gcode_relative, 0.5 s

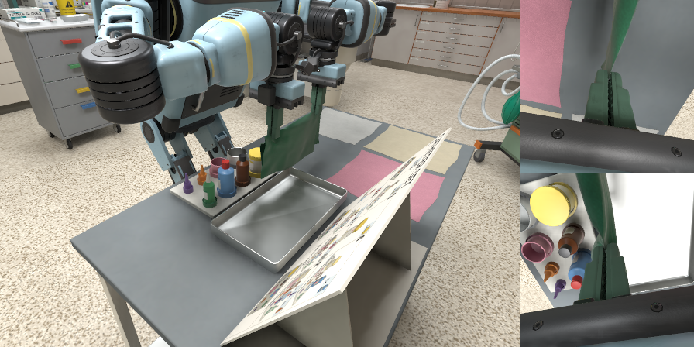R 378 -147 175, -1 -1 -100, 100 -1 -1, 2. L 381 45 177, 1 0 -100, -100 1 -1, 2. Base. Camera 745 -672 472, -51 67 -54, 78 62 3

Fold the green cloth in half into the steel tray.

T1 G91 G1 X-1.2 Y-82.2 Z0.1 A0.0 B0.0 C0.0 S0.6
T2 G91 G1 X-0.7 Y-81.9 Z0.3 A-0.3 B0.1 C0.0 S1.8
